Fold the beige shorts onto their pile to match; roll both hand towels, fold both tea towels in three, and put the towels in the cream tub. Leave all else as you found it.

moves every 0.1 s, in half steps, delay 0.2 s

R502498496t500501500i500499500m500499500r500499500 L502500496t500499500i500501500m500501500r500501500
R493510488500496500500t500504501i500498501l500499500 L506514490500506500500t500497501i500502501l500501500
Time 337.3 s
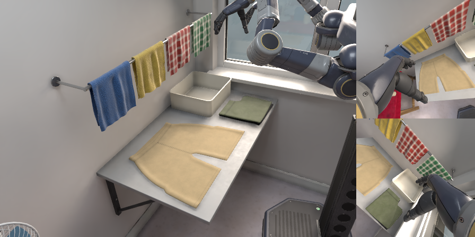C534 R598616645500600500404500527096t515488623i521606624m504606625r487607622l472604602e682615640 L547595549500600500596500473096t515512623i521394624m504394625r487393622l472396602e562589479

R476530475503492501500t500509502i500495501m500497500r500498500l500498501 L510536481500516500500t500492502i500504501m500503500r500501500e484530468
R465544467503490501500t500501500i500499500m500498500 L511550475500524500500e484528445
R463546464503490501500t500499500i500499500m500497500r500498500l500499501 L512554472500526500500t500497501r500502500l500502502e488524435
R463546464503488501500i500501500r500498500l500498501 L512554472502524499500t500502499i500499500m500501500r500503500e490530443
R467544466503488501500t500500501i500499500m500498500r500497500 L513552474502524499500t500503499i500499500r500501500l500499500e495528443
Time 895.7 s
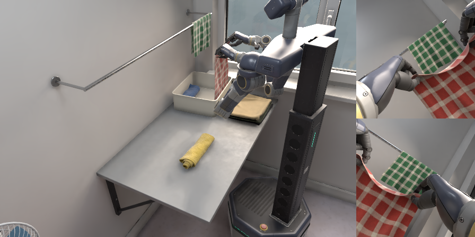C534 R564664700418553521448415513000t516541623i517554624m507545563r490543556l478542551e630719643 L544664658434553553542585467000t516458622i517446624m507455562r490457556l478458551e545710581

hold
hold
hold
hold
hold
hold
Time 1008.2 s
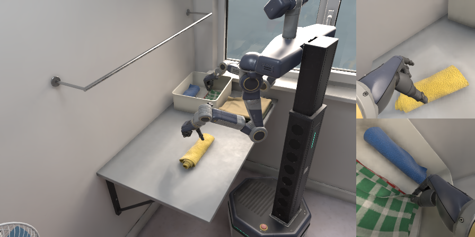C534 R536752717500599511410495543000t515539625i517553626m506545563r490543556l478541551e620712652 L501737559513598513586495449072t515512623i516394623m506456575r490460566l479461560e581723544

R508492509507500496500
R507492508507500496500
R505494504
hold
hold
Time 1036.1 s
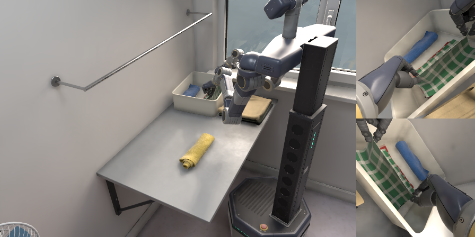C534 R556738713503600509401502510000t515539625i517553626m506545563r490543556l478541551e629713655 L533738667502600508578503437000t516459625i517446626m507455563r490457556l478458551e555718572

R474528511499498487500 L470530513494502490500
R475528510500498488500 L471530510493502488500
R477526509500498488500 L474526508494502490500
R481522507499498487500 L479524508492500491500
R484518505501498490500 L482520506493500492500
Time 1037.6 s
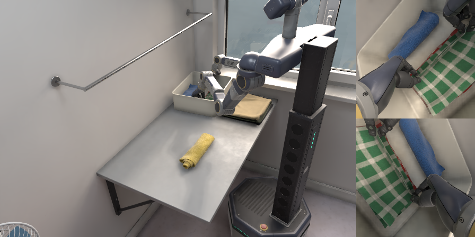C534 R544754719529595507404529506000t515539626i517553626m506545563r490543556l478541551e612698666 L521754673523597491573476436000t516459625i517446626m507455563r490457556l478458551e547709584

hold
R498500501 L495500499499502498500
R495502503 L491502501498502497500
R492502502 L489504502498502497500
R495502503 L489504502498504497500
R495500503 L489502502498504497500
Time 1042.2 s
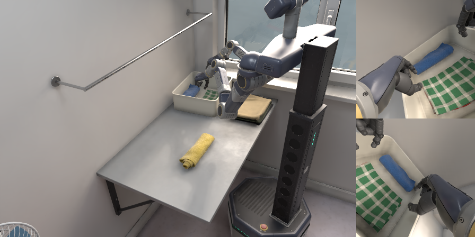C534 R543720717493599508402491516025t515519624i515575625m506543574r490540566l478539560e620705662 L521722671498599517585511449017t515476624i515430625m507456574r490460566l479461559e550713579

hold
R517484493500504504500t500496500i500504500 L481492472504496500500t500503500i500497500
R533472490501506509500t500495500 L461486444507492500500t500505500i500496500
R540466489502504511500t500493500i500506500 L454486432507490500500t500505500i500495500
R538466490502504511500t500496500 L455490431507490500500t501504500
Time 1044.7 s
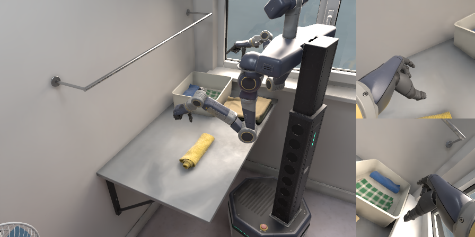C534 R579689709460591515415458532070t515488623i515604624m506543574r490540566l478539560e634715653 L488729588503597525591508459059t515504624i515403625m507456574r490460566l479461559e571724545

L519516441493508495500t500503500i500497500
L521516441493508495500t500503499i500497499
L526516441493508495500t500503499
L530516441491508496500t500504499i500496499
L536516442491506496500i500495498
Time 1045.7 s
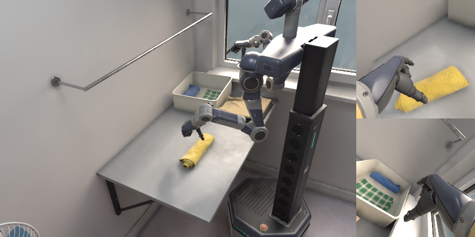C534 R579689709460591515415458532070t515488623i515604624m506543574r490540566l478539560e634715653 L501737559513598513586496449072t515512623i515394623m507456574r490460566l479461559e582723544

hold
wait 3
L502500499i501500501m499500503
Li503500501m499497518r500502507l500500502
Li505501501m498478541r499495533l501502521
Li505501501m498456545r497461554l498483544
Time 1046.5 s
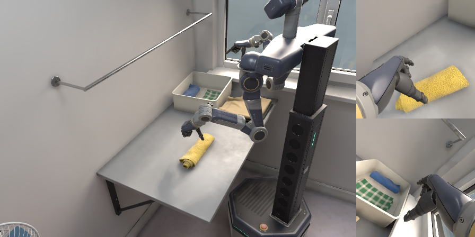C534 R579689709460591515415458532070t515488623i515604624m506543574r490540566l478539560e634715653 L501737559513598512586495449072t515512623i515394623m506457574r490460566l479461559e581723544

Lm499447531r499441546l492448544
Lm500459511r499440520l492436520
Lm500478501r498471502l495458500
Lm500490499r499486498l500481493
Ll500493497
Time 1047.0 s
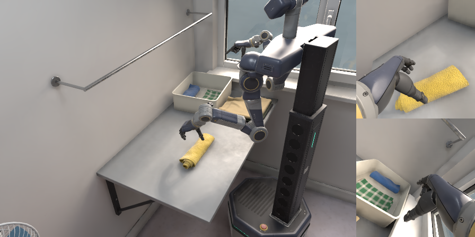C534 R579689709460591515415458532070t515488623i515604624m506543574r490540566l478539560e634715653 L501737559513598512586495449096t515512623i521395624m504403626r488407624l472416610e582723544

hold
Ll500498499
hold
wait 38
L514512492
L524526486
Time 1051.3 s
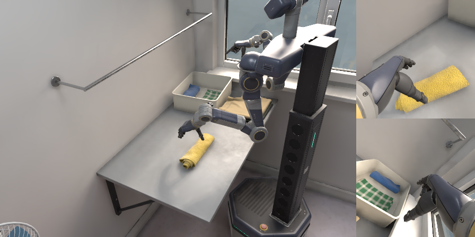C534 R579689709460591515415458532070t515488623i515604624m506543574r490540566l478539560e634715653 L501737559513598512586495449096t515512623i521395624m504393625r488394622l472396602e582723544

L524530486
L519530489
L512532493
L507534496
L503536498
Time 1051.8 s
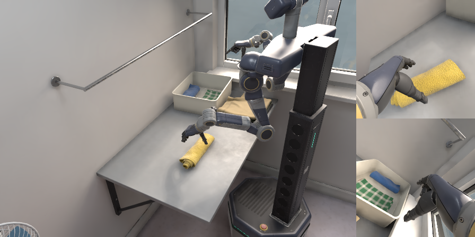C534 R579689709460591515415458532070t515488623i515604624m506543574r490540566l478539560e634715653 L506744557513598512586495449096t515512623i521395624m504393625r488394622l472396602e590721543

L503536498
L503534498
L503530498
L503522498
L502516499
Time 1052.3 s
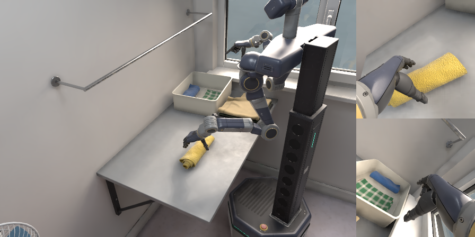C534 R579689709460591515415458532070t515488623i515604624m506543574r490540566l478539560e634715653 L507754557513598512586495449096t515512623i521395624m504393625r487394622l472396602e595720542

hold
hold
Lt500496501i500504501m500504500r500504500l500503502
Lt500488501i500512501m500512500r500512500l501509505
Lt500487501i500513501m500512500
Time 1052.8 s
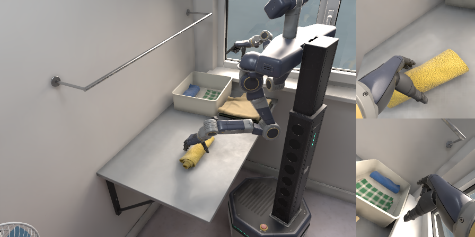C534 R579689709460591515415458532070t515488623i515604624m506543574r490540566l478539560e634715653 L507757557513598512586495449096t515512623i521395624m504393625r487394622l472396602e596719542

L502500499t500487500i500511500m500512500r500511500l501509504
Lt500495500i500501500m500502500
Lt500494501i500502500m500502500r500507500l500506502
Lt500493500i500504500m500503500r500507500l500506501
hold
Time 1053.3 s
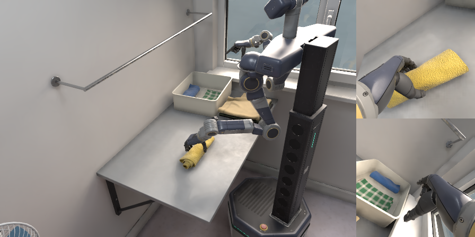C534 R579689709460591515415458532070t515488623i515604624m506543574r490540566l478539560e634715653 L507757557513598512586495449073t515496624i521410626m504408625r488409622l473407608e596719542

hold
Lt500497500i500503500m500503500r500503500l500502500
Lt500497500i500504500m500504500r500504500l500503500
Lt500497500l500503500
Lt500496500i500503500m500504500r500503500l500503500
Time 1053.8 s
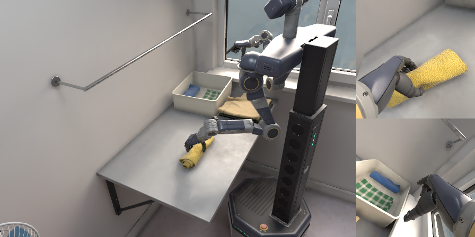C534 R579689709460591515415458532070t515488623i515604624m506543574r490540566l478539560e634715653 L507757557513598512586495449061t515489624i521415626m504412625r488416622l473415609e596719542

Lt500496500i500503500m500503500r500503500l500503500
Lt500496500i500503500m500503500r500503500l500503500
Lt500496500i500504500m500503500r500504500l500503500
Lt500496500m500504500r500504499l500503500
Lt500496499i500504499r500504499l500503500
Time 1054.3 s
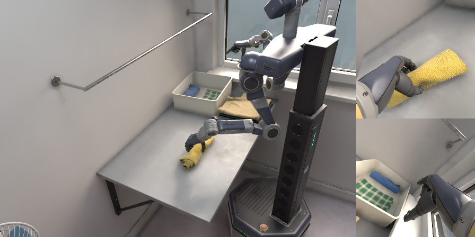C534 R579689709460591515415458532070t515488623i515604624m506543574r490540566l478539560e634715653 L507757557513598512586495449051t515484624i521420626m504417625r488421622l473420609e596719542

Lt500496499i500504499m500504499r500504500l500504500
Lt500496500i500504500r500504500
Lt500497500m500503500l500503500
Lt500497500i500502500l500502500
Lt500496499i500503499m500503500r500503500l500503500
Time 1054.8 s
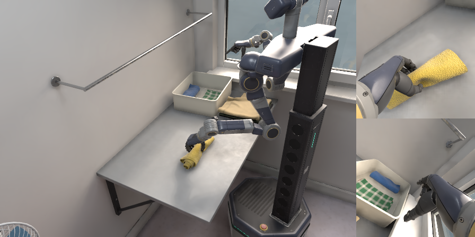C534 R579689709460591515415458532070t515488623i515604624m506543574r490540566l478539560e634715653 L507757557513598512586495449040t515479624i521425625m504422625r488427622l473425609e596719542

Lm500503500
Lr500503500l500502500
Lt500497500i500502500m500502500
Ll500501500
Lm500502500r500502500l500501500
Lt500497500i500502500l500502500
Lm500502500r500502500
Lr500502500
Lr500502500l500501500
Lt499498500l500501500
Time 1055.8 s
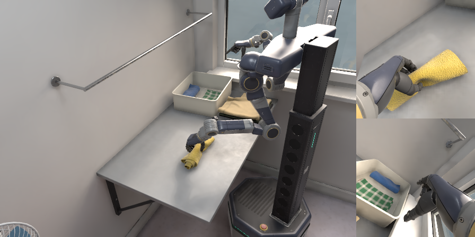C534 R579689709460591515415458532070t515488623i515604624m506543574r490540566l478539560e634715653 L507757557513598512586495449033t516476624i520429625m504427625r488432622l472430609e596719542

Lt499499500
Ll500501500
Lt500499500r500502500
hold
hold
Lt499499500
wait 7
L501494497
L501488497
L499484498
L498480501l500501500
L497474502m500501500
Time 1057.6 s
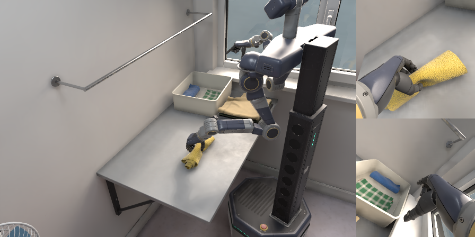C534 R579689709460591515415458532070t515488623i515604624m506543574r490540566l478539560e634715653 L507756557513598512586495449034t515477625i520430625m504428625r488434622l472432609e596719542

L497470502501500502500
L497468502502500503500
L496464505500500504500
L496456505500500504500
L494452506
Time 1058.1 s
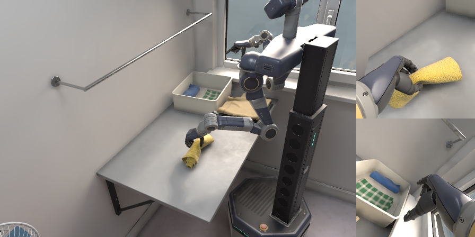C534 R579689709460591515415458532070t515488623i515604624m506543574r490540566l478539560e634715653 L506748557511599513586497449032t515477625i520430625m504429625r488434622l472433609e594720542

L494450506501500502500
L494450506502500503500
L498468504
hold
hold
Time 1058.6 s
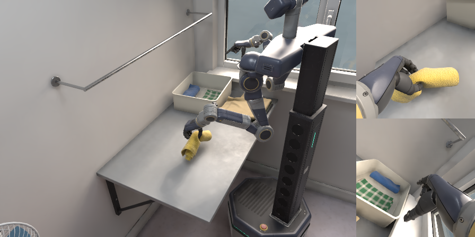C534 R579689709460591515415458532070t515488623i515604624m506543574r490540566l478539560e634715653 L504735559507599514586500449032t515477625i520430625m504429625r488434622l472433609e588722543

hold
hold
hold
L500500500
hold
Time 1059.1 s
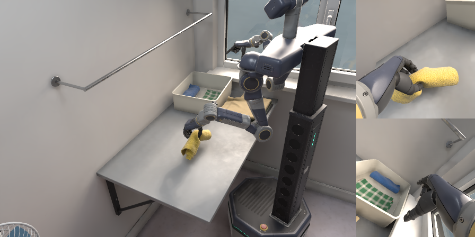C534 R579689709460591515415458532070t515488623i515604624m506543574r490540566l478539560e634715653 L504735560508599514586500449032t515477625i520430625m504429625r488434622l472433609e587722543

hold
hold
hold
hold
hold
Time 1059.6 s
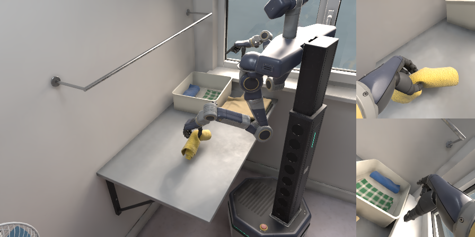C534 R579689709460591515415458532070t515488623i515604624m506543574r490540566l478539560e634715653 L504735560508599514586500449032t515477625i520430625m504429625r488434622l472433609e587722543

hold
hold
hold
hold
hold
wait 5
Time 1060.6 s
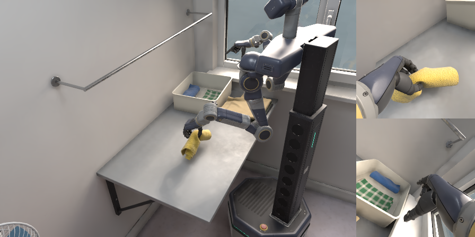C534 R579689709460591515415458532070t515488623i515604624m506543574r490540566l478539560e634715653 L504735560508599514586500449032t515477625i520430625m504429625r488434622l472433609e587722543

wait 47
L499496498
L493476504501498502500
L486456512501498506500
L485450518502500508500
L486450520504500507500
L485450522504498507500
L485454525503498505500
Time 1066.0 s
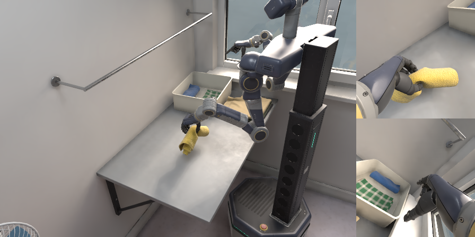C534 R579689709460591515415458532070t515488623i515604624m506543574r490540566l478539560e634715653 L501727562504599515586504450032t515477625i520430625m504429625r488434622l472433609e581723544

L484456528503500505500
L486458531504500507500
L487460533504498507500
L486462536504498507500
L486462543503500505500
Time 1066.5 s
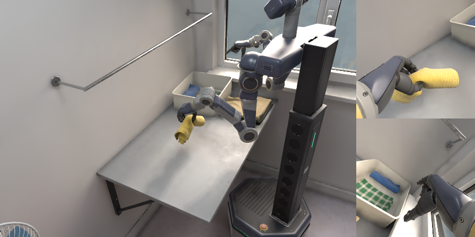C534 R579689709460591515415458532070t515488623i515604624m506543574r490540566l478539560e634715653 L496715570498598518586511451032t515477625i520430625m504429625r488434622l472433609e569724546

L488464551503500505500
L490464563
L494464573502498503500
L498466580503498505500e459490521
L503470584503500505500
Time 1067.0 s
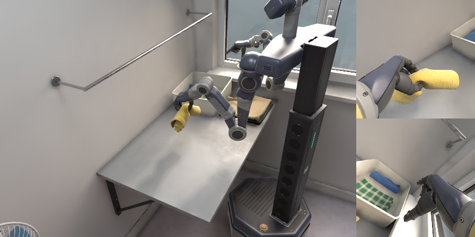C534 R579689709460591515415458532070t515488623i515604624m506543574r490540566l478539560e634715653 L492705584493598520586516452032t515477625i520430625m504429625r488434622l472433609e558723551

L505478585503500505500
L510484585
L516490583501498502500
L520494583
L527496586502498499500
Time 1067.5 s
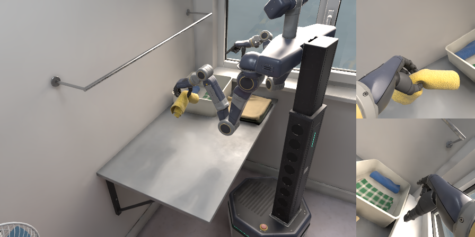C534 R579689709460591515415458532070t515488623i515604624m506543574r490540566l478539560e634715653 L492698608490597522586520453032t515477625i520430625m504429625r488434622l472433609e548720558

L530496591502496499500
L532496595500496500500
L535496596
L537496596499498498500
L538496594
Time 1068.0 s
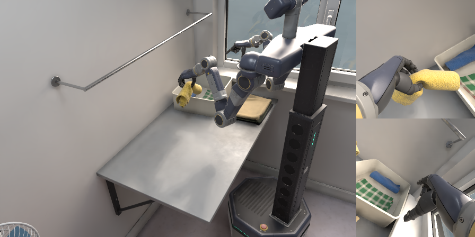C534 R579689709460591515415458532070t515488623i515604624m506543574r490540566l478539560e634715653 L499697634489597521588519456032t515477625i520430625m504429625r488434622l472433609e545716569

L537496592502498499500
L535498588502496499500
L532498583
L529498578500498500500
L527500575501498497500
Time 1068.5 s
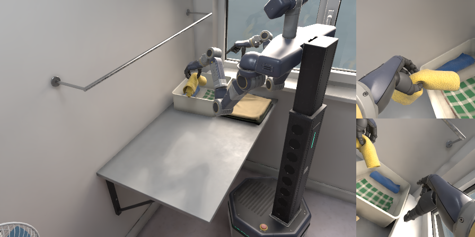C534 R579689709460591515415458532070t515488623i515604624m506543574r490540566l478539560e634715653 L509696661490597520589518458032t515477625i520430625m504429625r488434622l472433609e544708585

L526502573500500496500
L526508573500500496500
L526512573500500496500
L523516568498502497500
L518518559500502496500
